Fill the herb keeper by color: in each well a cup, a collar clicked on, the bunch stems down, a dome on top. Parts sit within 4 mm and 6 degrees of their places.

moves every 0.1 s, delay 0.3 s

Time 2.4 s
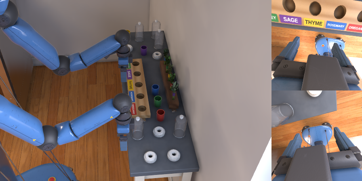C545 R488797471500600500502500400094e416762448 L486796576500600500502500400094e413762554

hold
R500497500 L500497500
R500490500e500491500 L500490500e500491500
R500482500e500482500 L500482500e500482500
R499476500e500478500 L500477500e500478500
R499475500e501479500 L499475500e501479500
R500477500e501480500 L499477500e500480500
R500480500e500480500 L500480500e500481500
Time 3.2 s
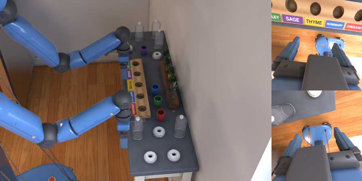C545 R488789471500600500502500400094e416756448 L486789576500600500502500400094e413756554

R500481500e500481500 L500481500e500480500
R500485500e499481500 L500484500e499481500
R500492500e498486499 L500491499e498486499
hold
L499500500
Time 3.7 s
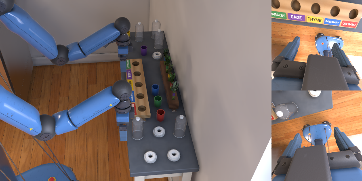C545 R488778471500600500502500400094e416744448 L486778576500600500502500400094e413745554

hold
hold
hold
R499499500 B502503500
B505508501
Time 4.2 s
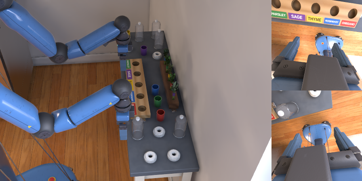C545 R488778471500600500502500400094e416743448 L486778576500600500502500400094e413743554

B510516502
B515524503
B519531504
B522537504
B526542505
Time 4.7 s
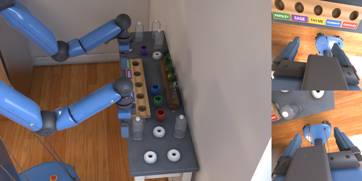C545 R491777477500600501503501400094e420743455 L488777582500600501503501400094e416743561

B528546505
B530548506
B531550506
B532551506
B531551506
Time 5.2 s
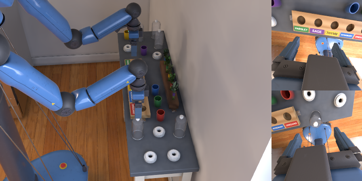C545 R506778505500600500505500400094e434743480 L501777610500600500505500400094e429743587

B530551506
B529548506
B527544505
B524539504
B521533504
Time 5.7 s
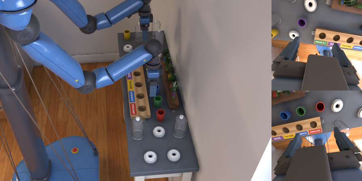C545 R522778538500600500507500400094e451743511 L515778643500600500507500400094e443743618

L499498497 B517527503
B513521502
B508514502
hold
hold
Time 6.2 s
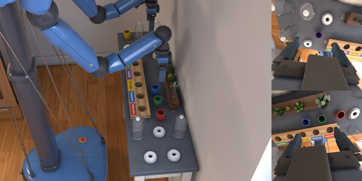C545 R532778559500600500508500400094e461743530 L523778663500600500509500400094e452743637

hold
hold
hold
hold
hold
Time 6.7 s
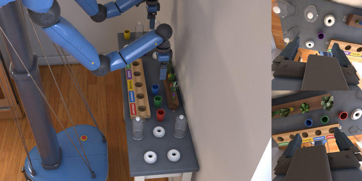C545 R532777559500600500509500400094e462743532 L523777664500600500509500400094e452743638

hold
hold
hold
R497512503500500500464 L489505505500500499464
R496526509 L478513513500499498500
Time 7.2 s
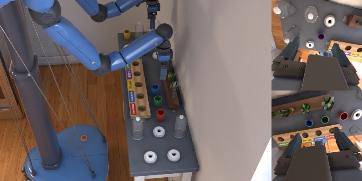C545 R533778560500600500509500400094e462743532 L523778665500600500509500400094e452743638

R494538514 L468519519500498497500
R492545517 L462523524501497496500
R491546517501499499500 L460526526501496498500
R492541515 L461527527500495499500
R494532512 L464528529500495500500
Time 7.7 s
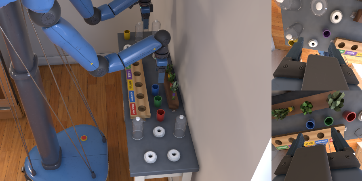C545 R530794565499600499509500400064e458745533 L510785672504600500512500401059e439749637

R496522509500500500500 L468530531500495502500
R498511505 L474530532500496503500
R499503502 L479528532500497503500
L485522526
R500500500 L490515517500499502500
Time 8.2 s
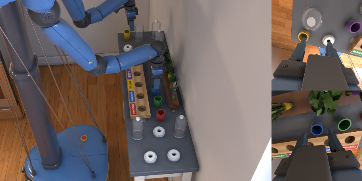C545 R527809571500600500509500400058e456745535 L492802689503600500520499402058e429752638

L495507508
hold
hold
hold
R500511498
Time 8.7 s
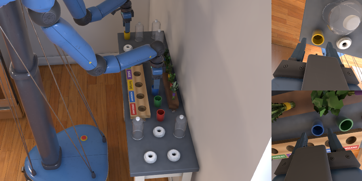C545 R527809571500600500510500400058e456745535 L487809697500600500522500403058e429751642

R501522497
R501524498
R501519500
R500510500
R500503500
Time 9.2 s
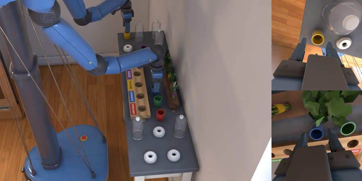C545 R527817571500600500510500400058e457745535 L487809697500600500522500403058e429751642

hold
R500499500500500500478
hold
hold
hold
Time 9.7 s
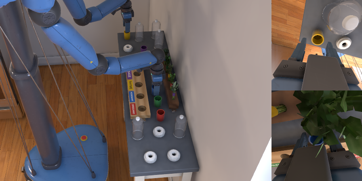C545 R527820571500600500510500400058e458744535 L487809697500600500522500403058e429751642

hold
hold
R499498500
R498490499500500500496
R495480497
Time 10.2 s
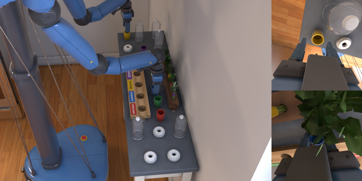C545 R528820571500600500510500400039e458744535 L487809697500600500522500403058e429751642

R485474491
R473473485
R468480482500501500500
R468488482
R474495486
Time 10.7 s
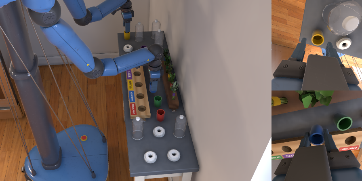C545 R521809567500600500510500400039e449749531 L487809697500600500522500403058e429751642

R482500490
R491501495
hold
hold
hold
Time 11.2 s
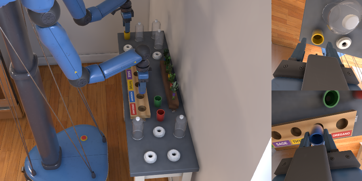C545 R509806560500600500509500400039e438753524 L487809697500600500522500403058e429751642

R497504499
R495508498
R495511498
R497512498
R499512499
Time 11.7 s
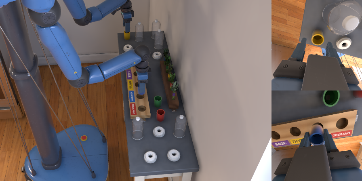C545 R508808560500600500509500400039e437753524 L487809697500600500522500403058e429751642

R500512500
R500511500
R500510500
R500509500
R500508500
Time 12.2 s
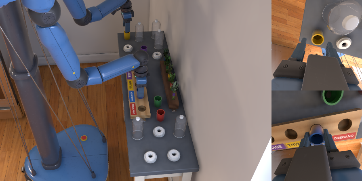C545 R507815559500600500509500400039e436753524 L487809697500600500522500403058e429751642

hold
R500501500
hold
hold
R500500500
hold
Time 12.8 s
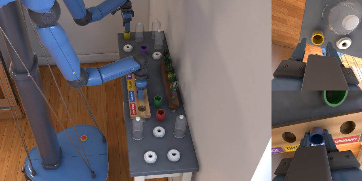C545 R507818559500600500509500400039e436753524 L487809697500600500522500403058e429751642

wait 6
R500500500500500500519
hold
hold
hold
hold
hold
R500496500
R500485500
R501476500
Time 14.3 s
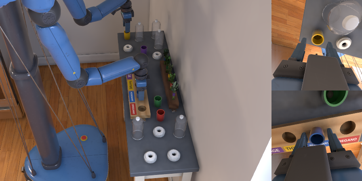C545 R507818560500600500509500400058e436753524 L487809697500600500522500403058e429751642

R507475497
R516479492500500499500
R528487487500500497500
R536495484500500496500
R535502485500500496500 L500500500
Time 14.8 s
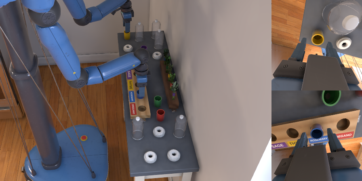C545 R510808559501600500509500400058e438753524 L487809697500600500522500403058e429751642

R530506486500500497500
R523507489
R515505493500500499500
R507502497
hold
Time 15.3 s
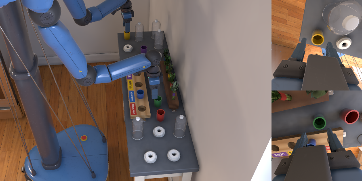C545 R527808551506600501509500400058e449750525 L487809697500600500522500403058e429751642

hold
hold
R500512500
R500523500
R499523500
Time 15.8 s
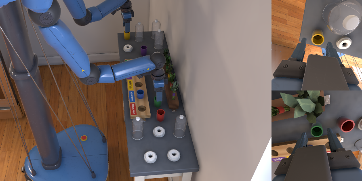C545 R530809549507600501509500400058e450750525 L487809697500600500522500403058e429751642

R500518500
R500511500
hold
hold
R499499500500500500478
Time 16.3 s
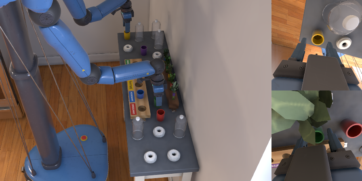C545 R530819549507600501509500400058e451749525 L487809697500600500522500403058e429751642

hold
R500500500
hold
hold
hold
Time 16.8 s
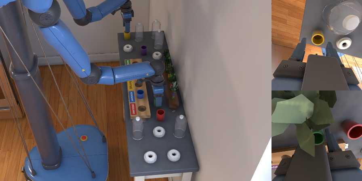C545 R530820550507600501509500400039e450749525 L487809697500600500522500403058e429751642

R500499500500500500496
R499494502
R498488507
R494485518
R489484528
R485483537
R483483543
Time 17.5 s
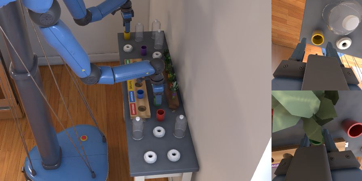C545 R529816552507600501509500400039e450749526 L487809697500600500522500403058e429751642

R483484546
R483487547
R482491547
R482494547
R482497548
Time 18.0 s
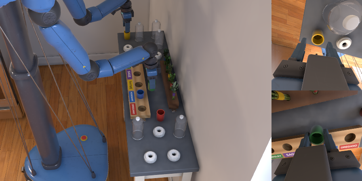C545 R521807574507600500509500400039e448749534 L487809697500600500522500403058e429751642

R482499548
R482499548
R483498547
R484499543
R485500538
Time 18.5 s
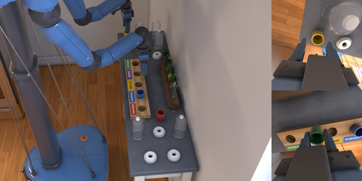C545 R511805601507600500509500400039e450744547 L487809697500600500522500403058e429751642

R489502529
R493502520
R496501510
hold
hold
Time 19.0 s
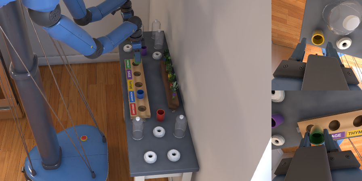C545 R503806622507600500509500400039e452737559 L487809697500600500522500403058e429751642

hold
hold
R499504502 L502511499
R498508504 L503523498
R498509504 L502524499
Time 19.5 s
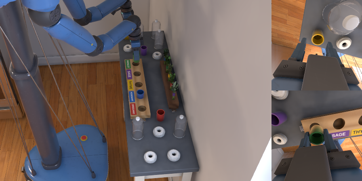C545 R502806623507600501509500400039e451737559 L487809697500600500522500403058e429751642

R498511503 L501520500
R499512501 L500511500
R500512500
R500511499 L500499499
R499510499
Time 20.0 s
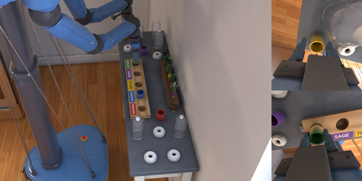C545 R502811625507600500509500400039e452735561 L488820697500600500522500403058e430751642

R500509500
R500508500
R500504500
hold
R500500500
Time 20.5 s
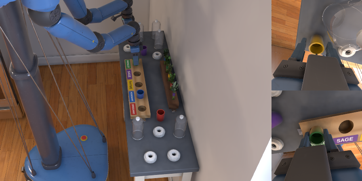C545 R502817625507600501509500400039e453734563 L488820697500600500522500403058e430751642

hold
R500500500500500500519 L500500500500500500478
hold
hold
hold
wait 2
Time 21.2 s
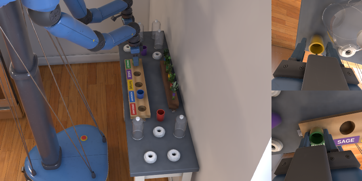C545 R502818625507600500509500400039e454734563 L488820697500600500522500403056e430751642

R500497500 L500498499
R500486500 L500491497500500500496
R500476498 L501483492
R503478487 L503479479500501500500
R507485475 L505479465
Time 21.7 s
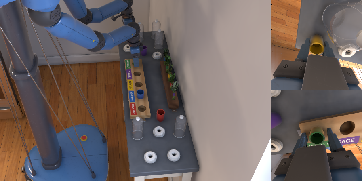C545 R502817625507600500509500400058e453734562 L488819696500600500522500403039e430751642

R511489463 L506482456500501500500
R514489454 L507485452500501500500
R515490450500500501500 L507488450500502500500
R515491450 L508489450
R515494450499500501500 L508491451499502500500
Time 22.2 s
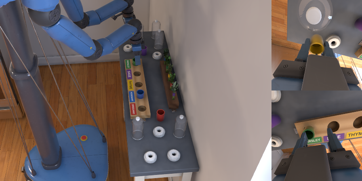C545 R505807613507600501509500400058e449743550 L490809680500600500521500402039e424754632

R515496450499500502500 L507493451499502500500
R516499449 L507494450499502500500
R516502449499500501500 L508495449499503500500
R516505449499500501500 L508497449500503500500
R515507449500500502500 L508499449500502500500
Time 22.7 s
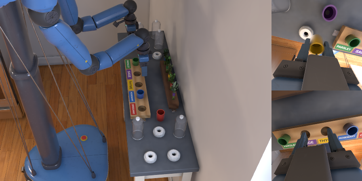C545 R514803585504600501509501400058e447749535 L494804652500600501517501402039e419755625

R515506450 L509500449499502500500
R516504450499500501500 L509500449499503500500
R516503449 L508501450
R516502450 L508503450499502500500
R515503453499500501500 L509504449
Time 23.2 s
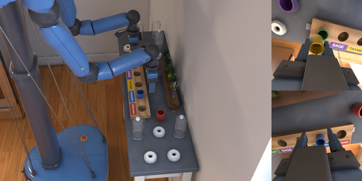C545 R523806556501600501509501400058e448750526 L499802624500600501512501401039e420755622

R513504458 L508504449499501500500
R510505467 L508505453
R507505477 L507506460500501500500
R504502489 L505506470
L504504479
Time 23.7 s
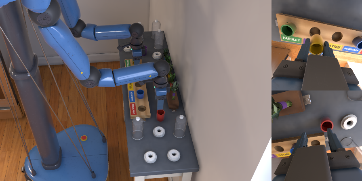C545 R531808530500600500509500400058e452749519 L503804596500600501509501400039e427753617

L502502489499500499500
R499500501
hold
hold
R500511500 L500503498
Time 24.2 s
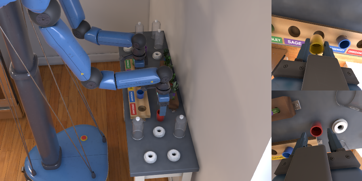C545 R532809526500600500509500400058e453749518 L505807583500600500509500400039e431752614

R499522500 L501508496
R499524500 L501510496
R500520501 L500511498
R500511501 L500511499
L500512500
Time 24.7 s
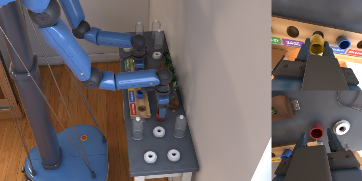C545 R532816526500600500509500400058e453749518 L505809582500600500509500400039e432752613

L500511500
L500510500
L500509500
L500508500
hold
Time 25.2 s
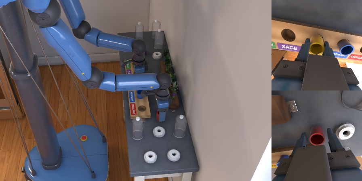C545 R532820526500600500509500400058e453749519 L505816582500600500509500400039e432752613

L500501500
hold
hold
L500500500
hold
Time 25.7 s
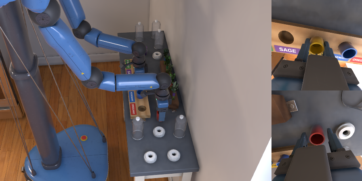C545 R532820526500600500509500400058e453749519 L505818582500600500509500400039e432752613

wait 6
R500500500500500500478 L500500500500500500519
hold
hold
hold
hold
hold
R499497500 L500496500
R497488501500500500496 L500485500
